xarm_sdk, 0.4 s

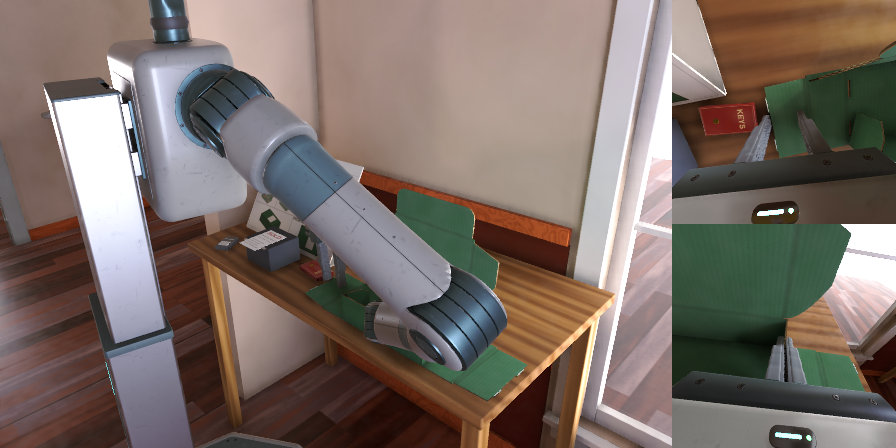R 510 -279 48, 88 17 -44, 19 -98 0, 2. L 398 75 26, 6 -8 -100, 18 -98 9, 50. Base. Camera -185 -1005 729, 44 80 -41, 87 -50 -4
right.set_servo_cartesian([510.5, -279.4, 47.5, -179.7, -64.0, 10.6])
right.set_gripper_position(14)
left.set_servo_cartesian([397.5, 74.7, 26.2, 175.1, -2.7, 10.9])
left.set_gripper_position(331)
base.move(0.0, 0.0, 0.0)

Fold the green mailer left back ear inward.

right.set_servo_cartesian([510.5, -279.7, 47.7, -179.4, -65.0, 10.4])
right.set_gripper_position(0)
left.set_servo_cartesian([397.2, 69.2, 22.4, 176.2, -3.0, 10.9])
base.move(-0.1, 0.2, 0.0)
